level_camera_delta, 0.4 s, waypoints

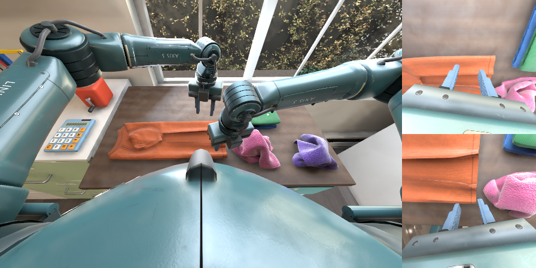R 75 383 228, -2 99 12, 96 -2 27, 40. L 15 377 380, -1 100 -8, 97 -1 -22, 44. Base. Head 0 54. Camera 1237, 0 81 58, 100 0 0

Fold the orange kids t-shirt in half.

R500510499500527503500 L544516505501475501500
